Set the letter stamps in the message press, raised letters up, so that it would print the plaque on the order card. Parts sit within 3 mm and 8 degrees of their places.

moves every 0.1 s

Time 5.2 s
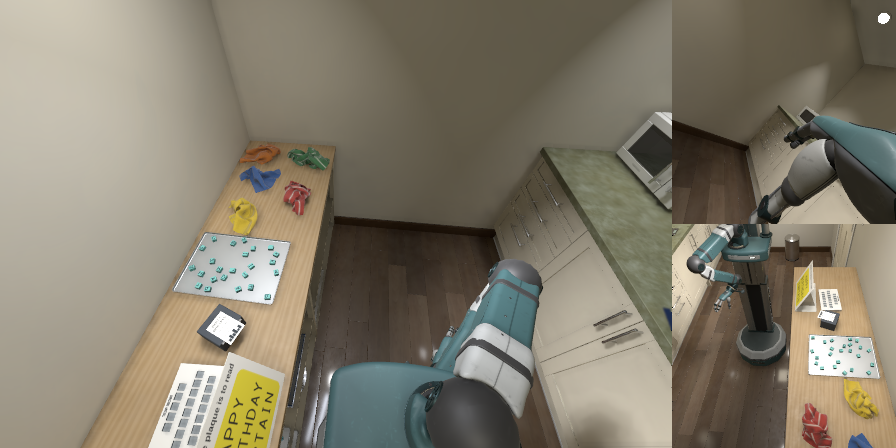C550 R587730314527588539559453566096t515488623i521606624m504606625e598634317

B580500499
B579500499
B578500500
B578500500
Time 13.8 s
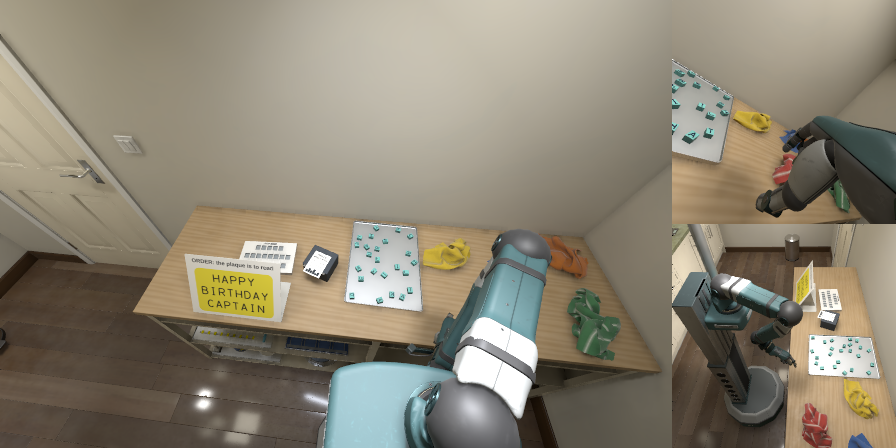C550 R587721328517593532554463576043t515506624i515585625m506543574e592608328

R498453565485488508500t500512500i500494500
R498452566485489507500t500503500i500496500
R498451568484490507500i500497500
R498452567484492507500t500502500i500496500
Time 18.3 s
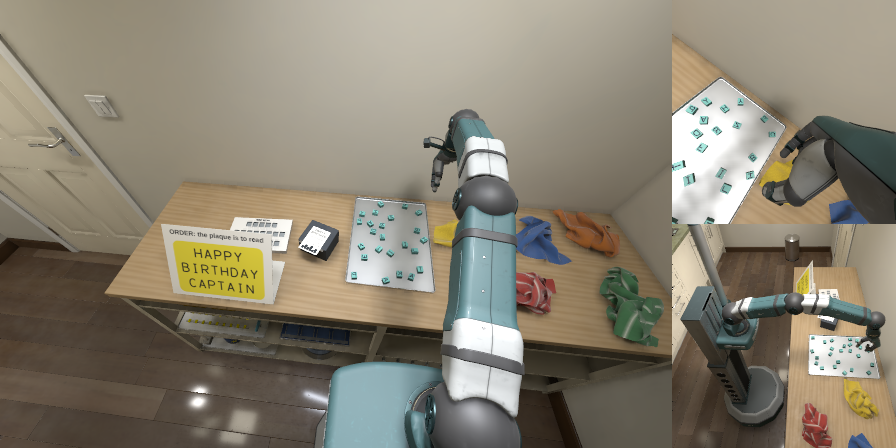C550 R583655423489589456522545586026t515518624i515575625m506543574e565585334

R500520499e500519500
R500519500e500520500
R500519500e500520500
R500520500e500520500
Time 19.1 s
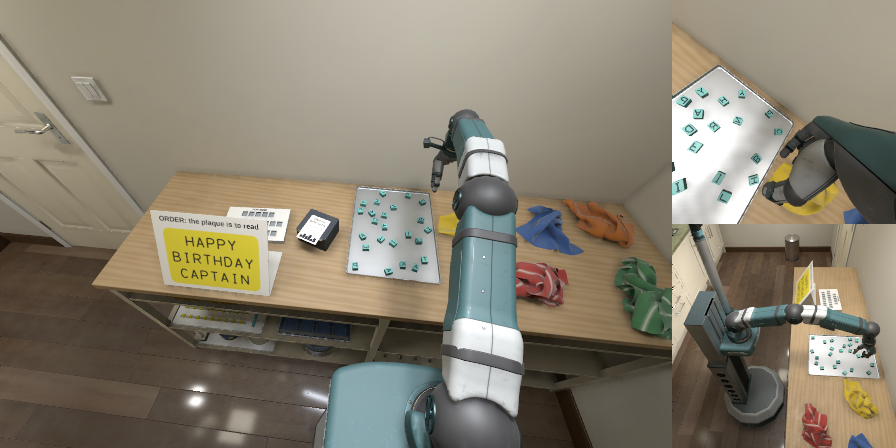C550 R583655423489589456522546586026t515518624i515575625m506543574e565585334

R501518500e500519500
R501517500e500518499
R500519499e500519499
R500521500e500521500
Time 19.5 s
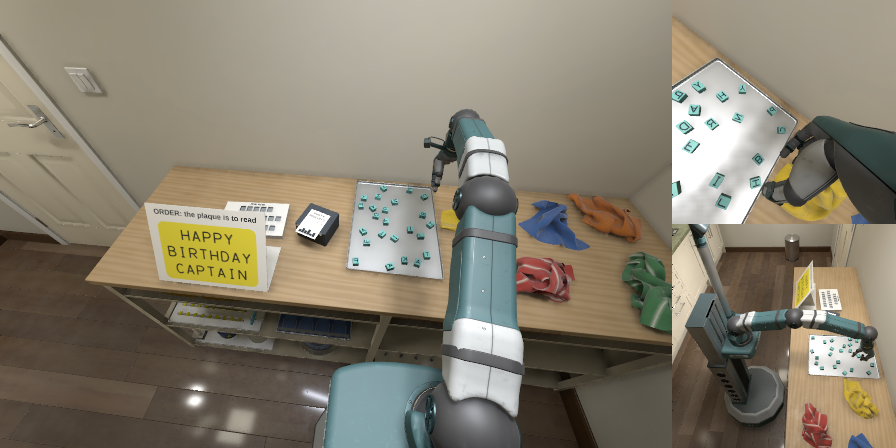C550 R583655423489589456522545586026t515518624i515575625m506543574e565585334

R500521500e500521500
R500517500e500519500
R500513500e500518499
R500509500e500514499
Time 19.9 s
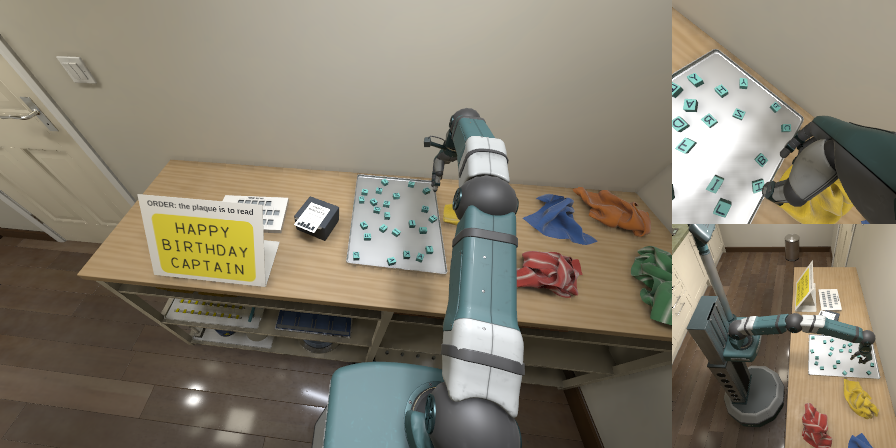C550 R583654423489589456522546586026t515518624i515575625m506543574e565585334

R500505500
hold
hold
hold
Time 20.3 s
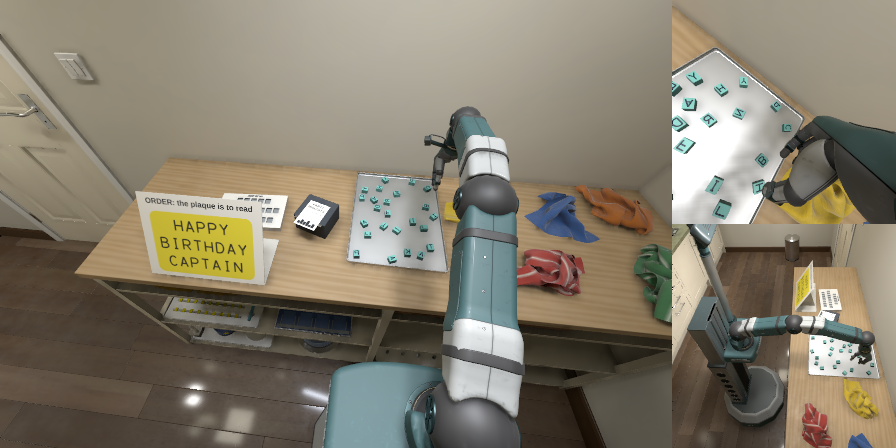C550 R583653423489589456522545586026t515518624i515575625m506543574e565585334

hold
B504500500
B513500500
B522500500
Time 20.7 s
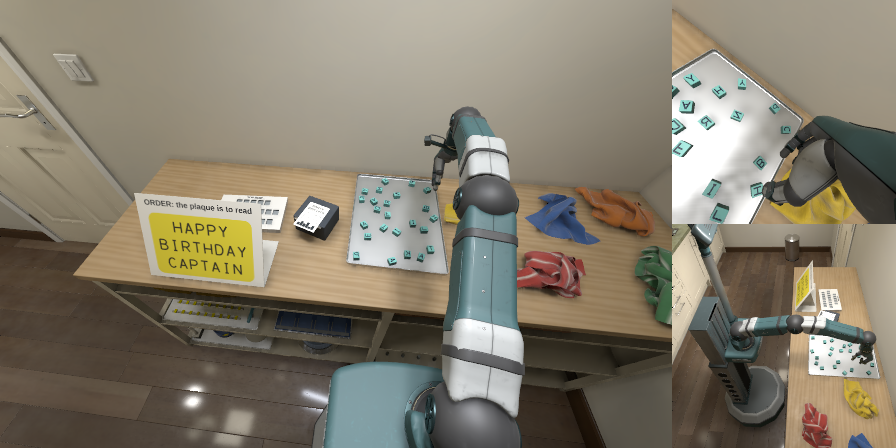C550 R583653423489589456522545586026t515518624i515575625m506543574e565585334

B521500500
B511500500
hold
hold
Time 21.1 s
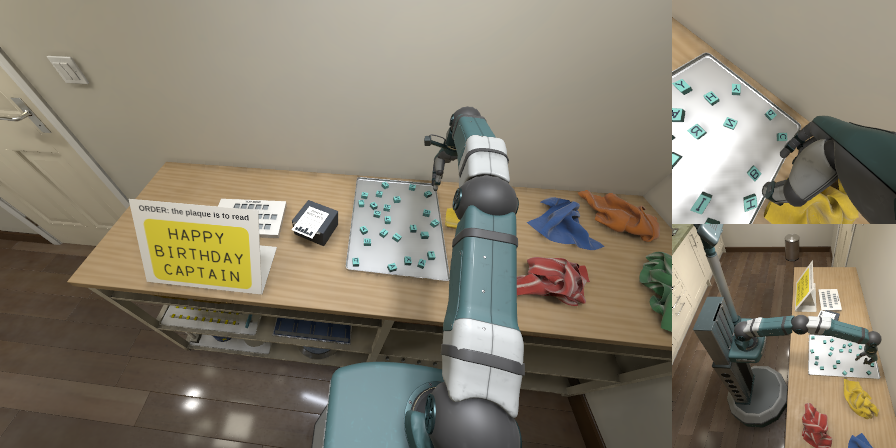C550 R583653423489589456522545586026t515518624i515575625m506543574e565585335

hold
hold
hold
R500503498502501500500t500503500i500498500
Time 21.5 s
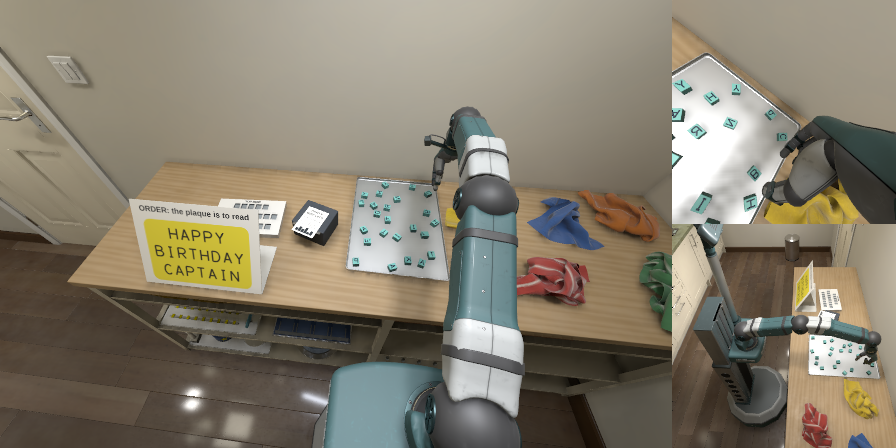C550 R583654423489589456522545586026t515518624i515575625m506543574e565585334

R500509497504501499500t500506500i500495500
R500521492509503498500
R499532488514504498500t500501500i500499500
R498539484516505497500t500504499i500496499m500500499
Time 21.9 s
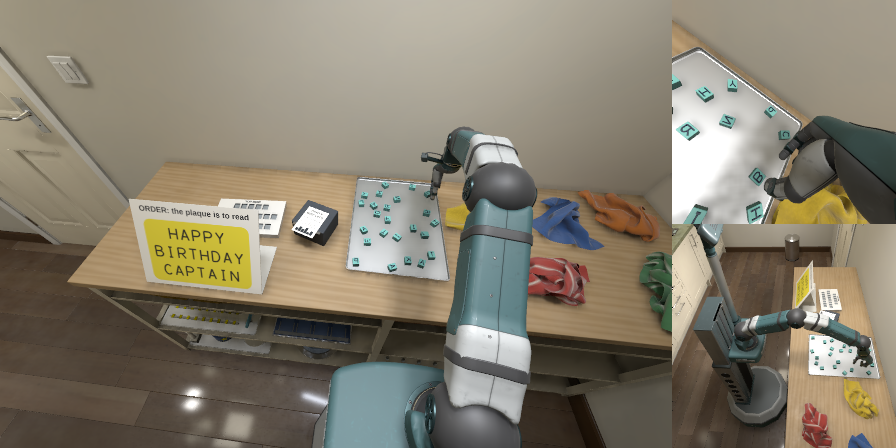C550 R583664420490595470527532591019t515523624i515571625m506543574e564574329

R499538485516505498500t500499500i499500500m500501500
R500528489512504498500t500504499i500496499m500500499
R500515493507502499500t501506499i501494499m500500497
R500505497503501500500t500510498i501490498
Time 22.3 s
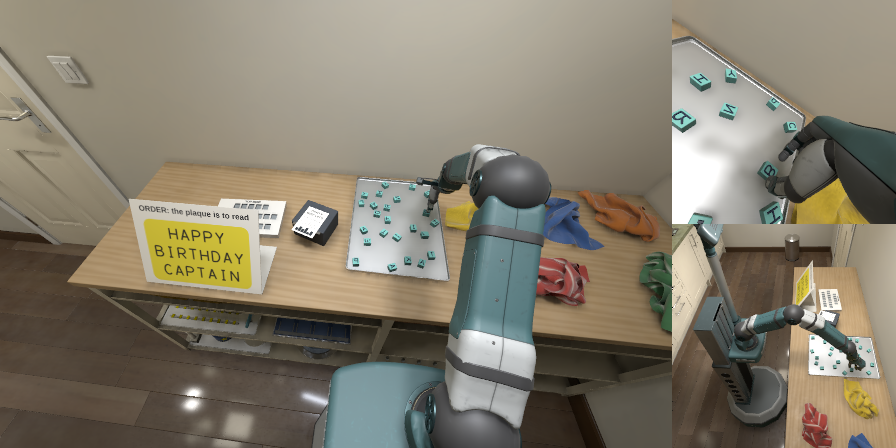C550 R583674416490598484532518593012t516528623i516566624m506543572e564568326

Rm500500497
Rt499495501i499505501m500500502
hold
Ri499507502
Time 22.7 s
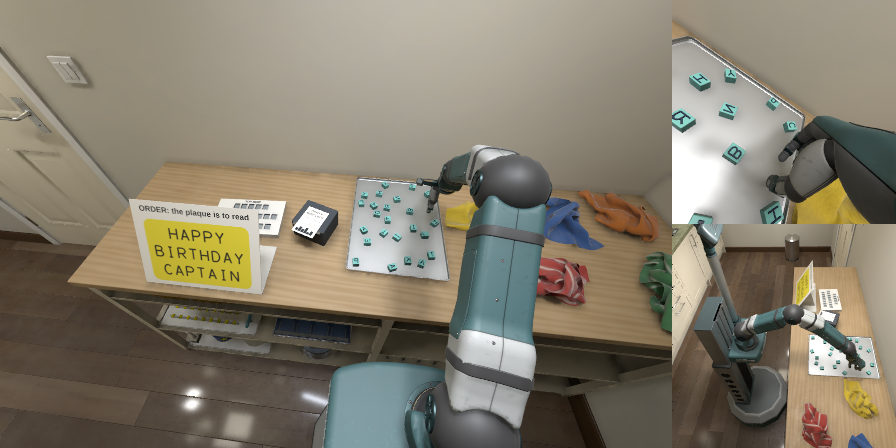C550 R583674416490598485532518593014t515526624i515568625m506543573e564568325

R500499500m500500502
R500496500
R498494501
R493495501500499500500
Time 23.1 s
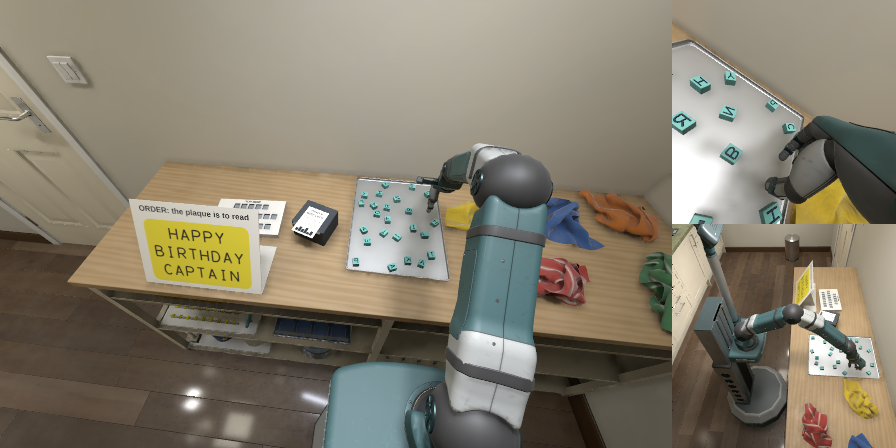C550 R582672416490598485532518593017t515525624i515570626m506543574e564567325

R483498502500497500500
R470504503500494500500
R465507504500493500500
R472506503500495500500
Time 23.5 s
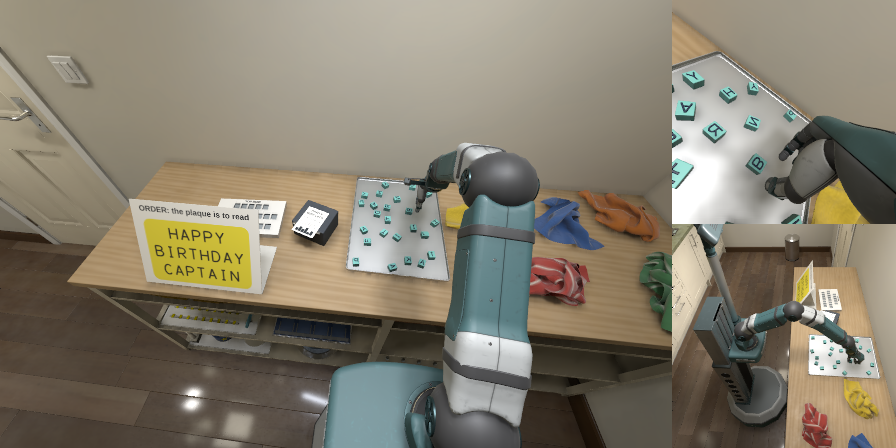C550 R571674418492598484525517595017t515525624i515570626m506543574e559567326

R484503502500497500500
R493501501
hold
hold
hold
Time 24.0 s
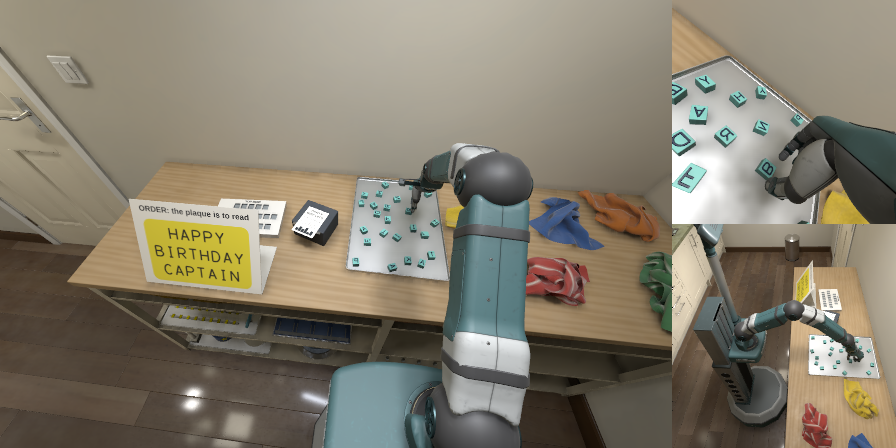C550 R568674418492598484523518596017t515525624i515570626m506543574e558567326

R496501499
R493503499500501501500
R495504499
R498505500
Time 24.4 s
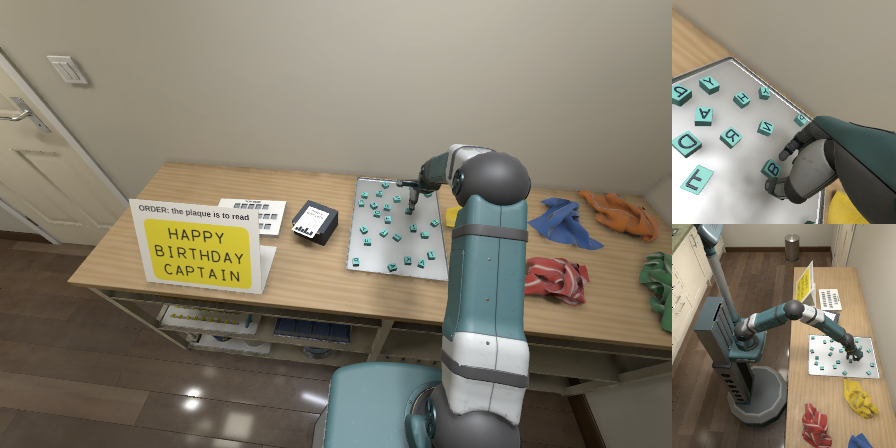C550 R567675418491598484524518596017t515525624i515570626m506543574e557567327

R500508500
R500510500t500505500i500494500
R500509500
R500506500t500505500i500494500
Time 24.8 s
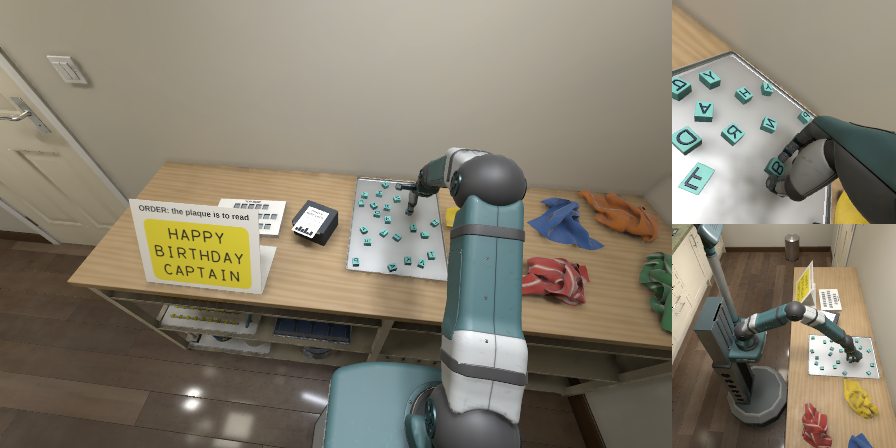C550 R566679418491598484524518596011t515528624i515565626m506543574e557569328

R500504501t500504500i500494500
R500502502t500503500
Rt501500500i500497499
R500499500t501505499i501495498m500500499
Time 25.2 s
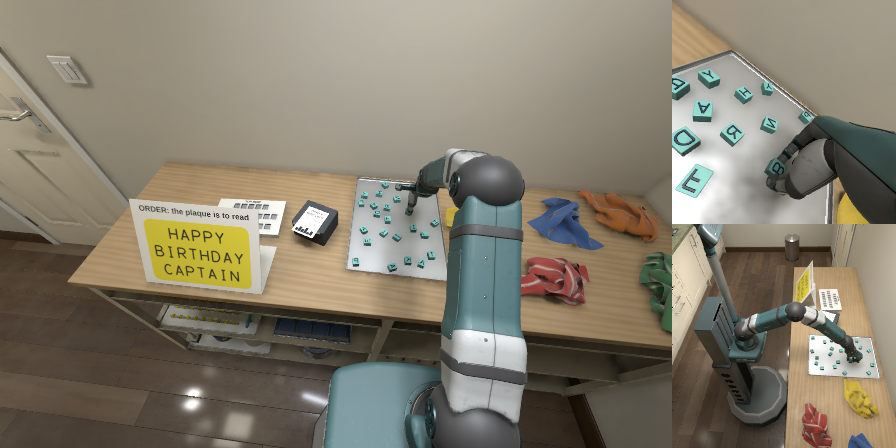C550 R566680418491598484524518596009t515529625i515562626m506543574e557570328

R500495500t501509497i501491497m500500497
R500489500t501511497i502491497
R500482499t501511497i502490497m500500497
R498476496500499500500m500500497
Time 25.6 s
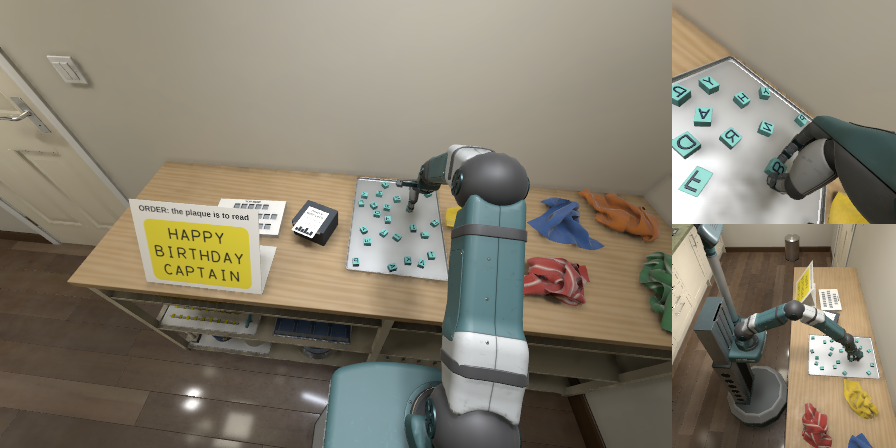C550 R566674418491598484523518596007t516531624i516561625m506544571e557568327

R490474487498494498500m500500497
R480476477495489497500m500500497
R467476464492483496500
R457475455489477495500m500500497
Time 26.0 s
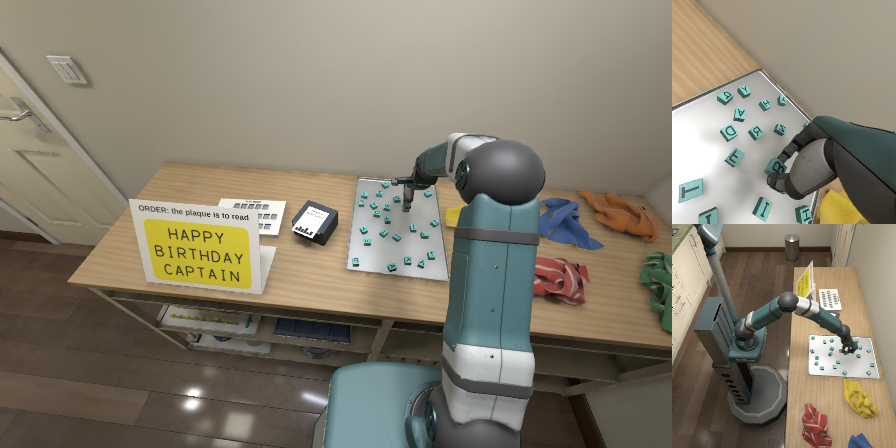C550 R557664406500597476507524597007t516531624i516561625m506544568e553558319

R449478451488473494500
R446483451488471494500
R443490453488470494500m500500497
R441495455489468495500
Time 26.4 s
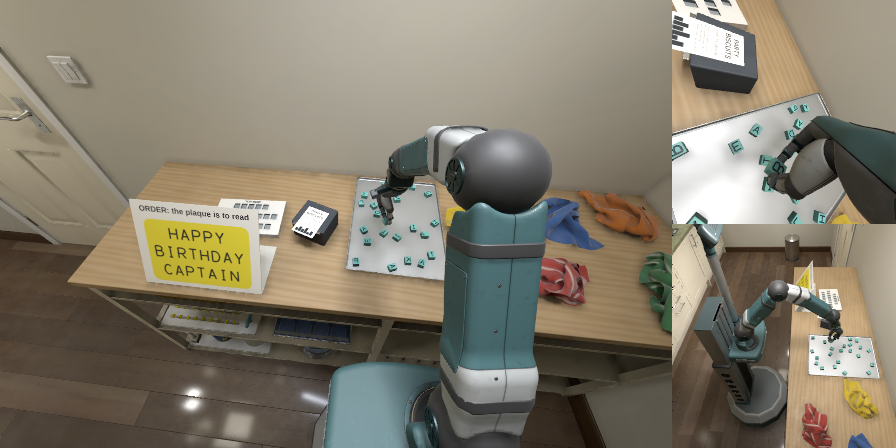C550 R536658386520592466470539587007t516531624i516561625m507544565e544548309

R438502457489466495500
R437508459489465495500m500501499
R434515460489464495500
R433521462489463495500
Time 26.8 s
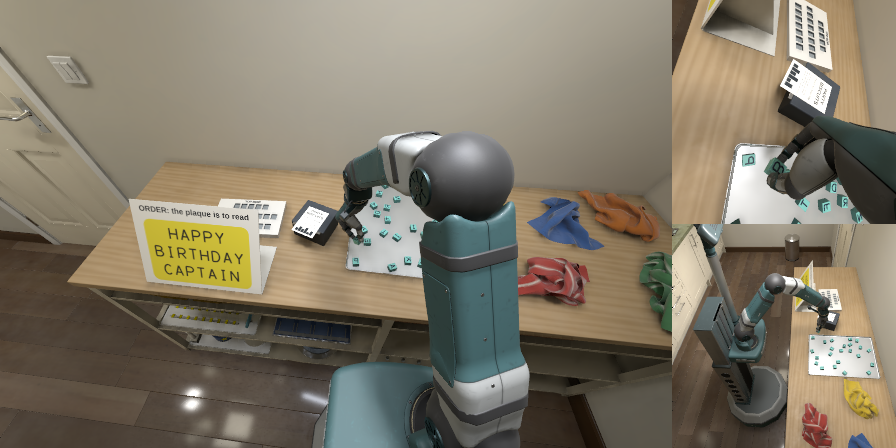C550 R512661370544584469437553556007t516531624i516561625m507545563e532546306

R433526465490463495500
R437529469491465495500
R449528476493473496500
R466525484495481497500
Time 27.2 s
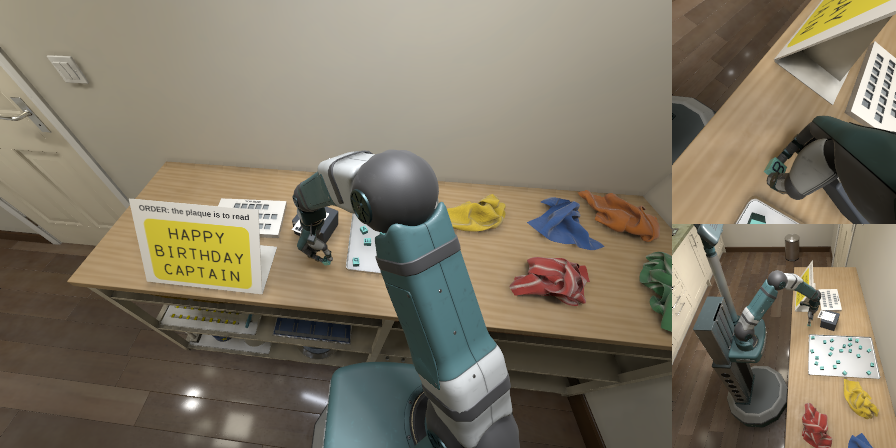C550 R489672359560578483424562518007t516531624i516561625m507545563e517554308

R482522492497490499500
R494520497499496500500
R500515499
R501509500t501507498i501492498
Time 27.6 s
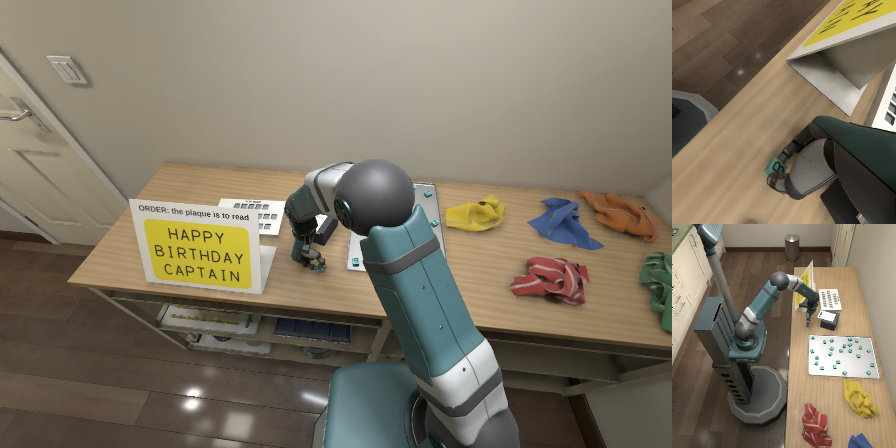C550 R486679357561578486423563512007t516531624i516561625m507545563e511559311

R500504500t500503499i500497499
Rt500499500i500501500
Rt500497500i500503500
Rt500496500i500504500
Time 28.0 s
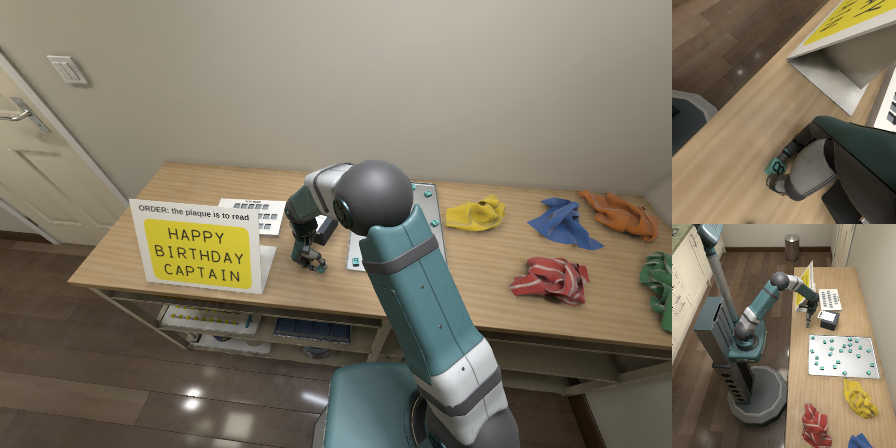C550 R486680357561578486423563512010t515528624i516563625m507545563e511560311

hold
Rt500499500
hold
Ri500503500
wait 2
Ri500503501
hold
R500499500t500496500i499508501m500499503
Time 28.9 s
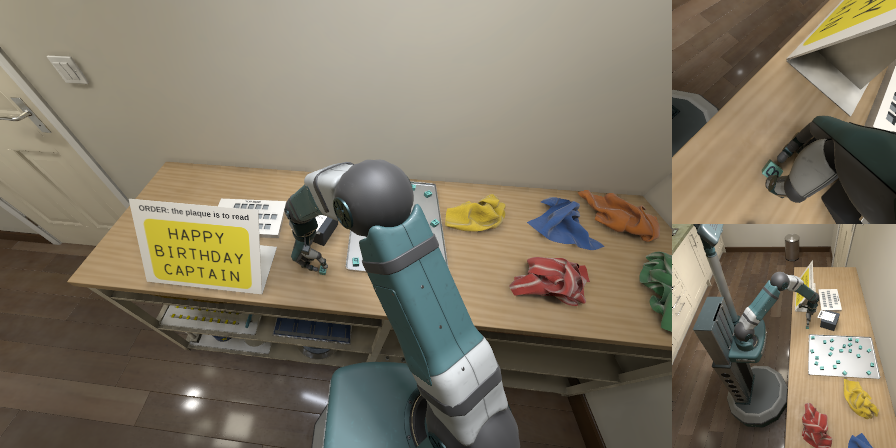C550 R486680357561578486423563512013t515527624i516565625m507545563e511559311

R500495500i499510500m500500506
R500490500i499510500m500500506
R500484500500501500500i499508500m500500506
R501481500501503501500i500499500m500499505
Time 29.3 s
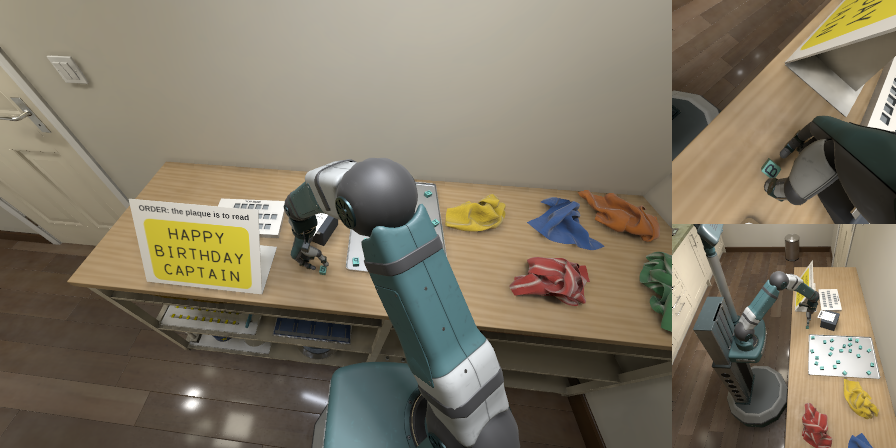C550 R486676357561578486423563512022t515523624i515575625m507544570e512557310

R502486501504511502500i500496500m500499504
R503494501508521505500m500500503
R504498501513534509500
R506499501515544514500
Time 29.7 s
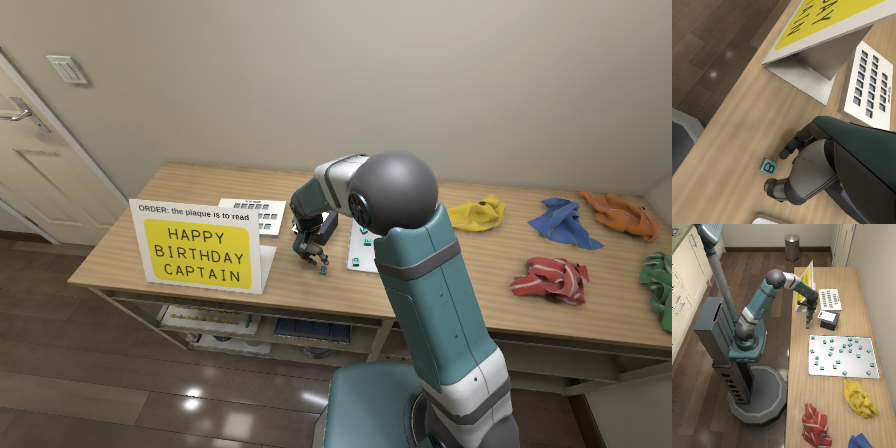C550 R487672357550584478427555541020t515523624i515572625m507543574e517552305

R508499500516548518500
R508500499515549522500
R508500498513548525500
R509501498512546528500
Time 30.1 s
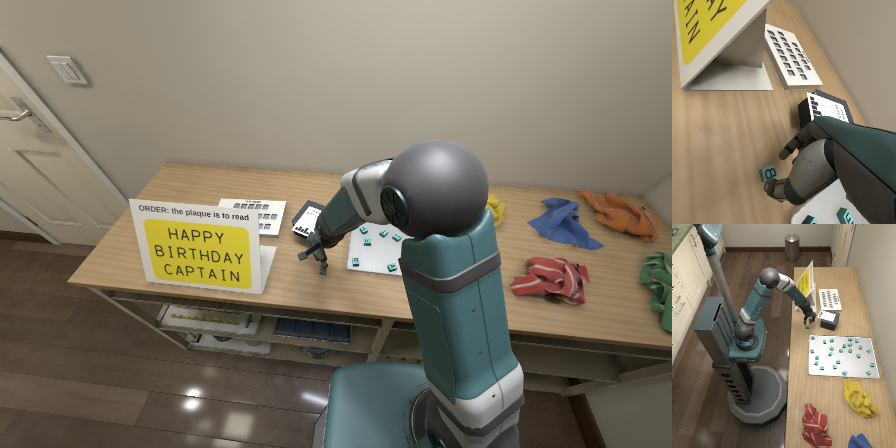C550 R488673357505597477462523590020t515523624i515572625m507544574e524544299

R510502497510543530500
R509502496509538530500
R507504497506526523500
R504507499504516515500
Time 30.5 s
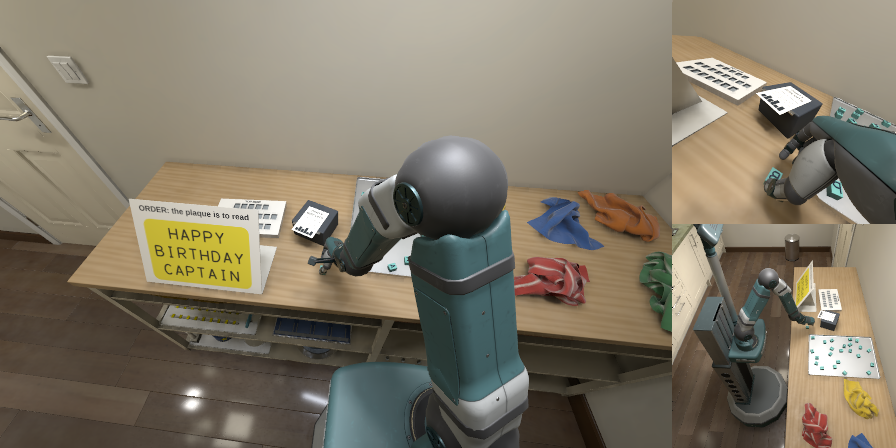C550 R489673357460591498508506599020t515523624i515572625m507544574e526543299

R502513500502507507500
R501517500t500504500i500496500
R500515500t500509500
R500510501t500503500i500496500
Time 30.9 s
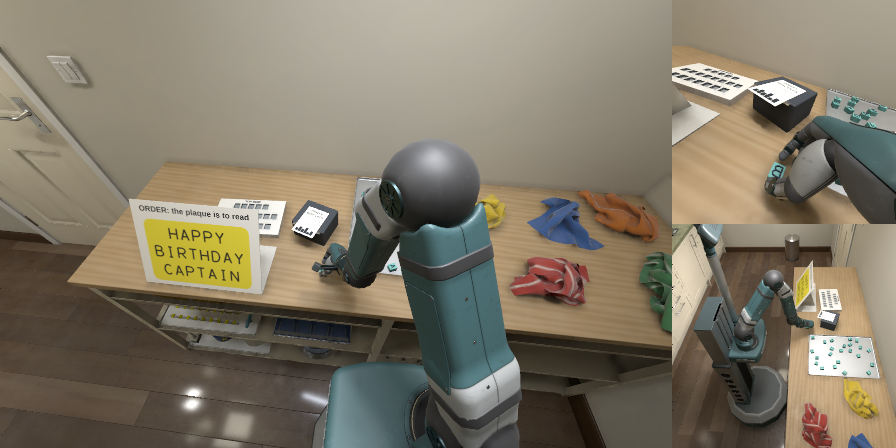C550 R490679357454589502514505599015t515526624i515569625m507544574e524548304

R500505500t500503500i500495500
Rt500503500
Rt500503500i500495500
R500499500t500499500i500499500
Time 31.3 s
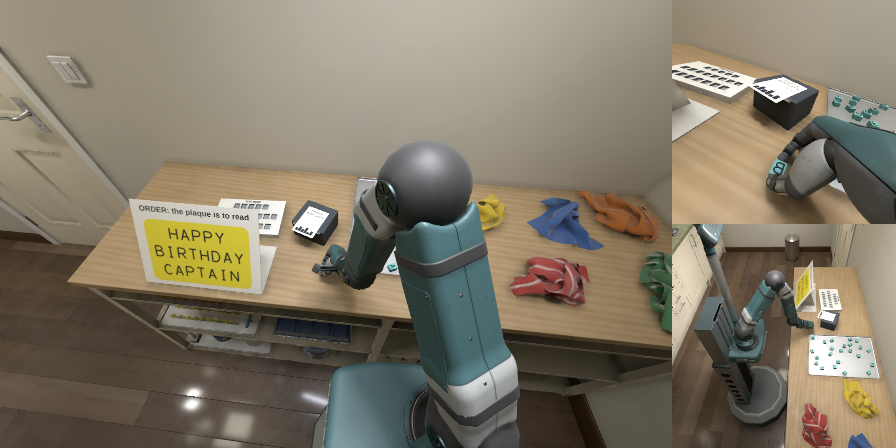C550 R490680357454589502514505599010t515529624i515566626m507544574e523549306

R500495500t500503499i500495498m500500499
R500490500t500507498i501491497m500500497
R500481500t501510497i501491497
R497474502m500500497
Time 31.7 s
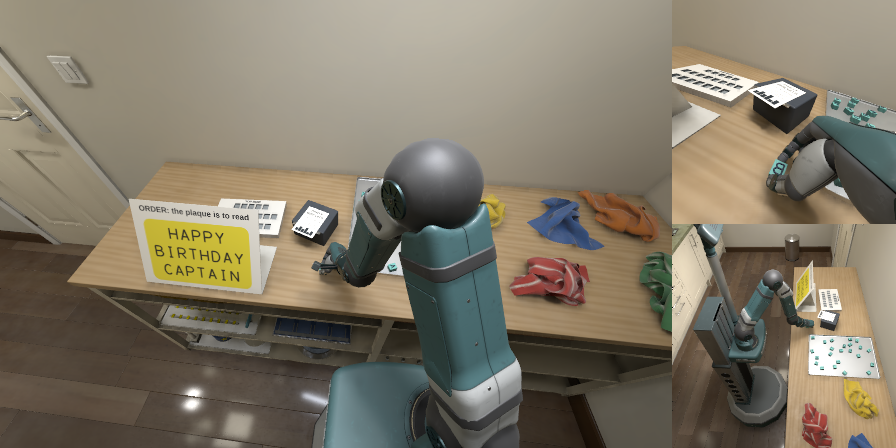C550 R490676357454589502514505599010t515529624i515564625m507544572e525546302

R486470508499498500500m500500497
R473470516498496499500i502491498m500500497
R459468527497494498500m500500497
R450467535496494498500
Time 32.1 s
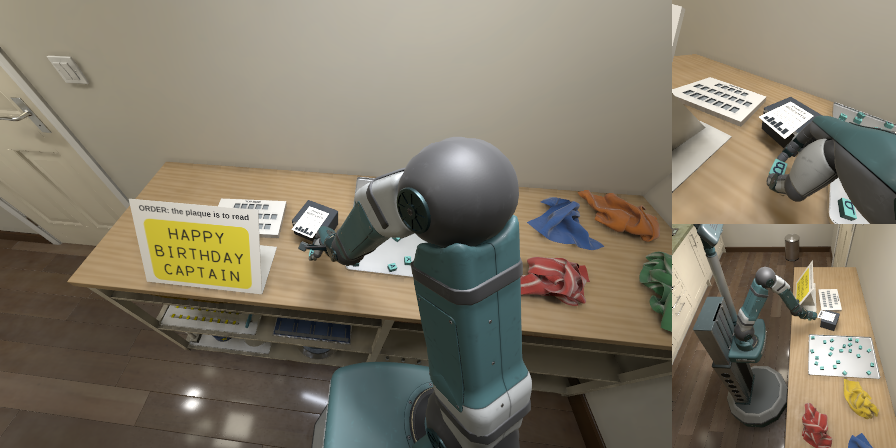C550 R480664363455589497509507599009t515530624i516564625m507544568e526541295

R448472541496495498500m500500497
R450481546496497499500
R454493550497498499500m500500497
R458504553497499498500
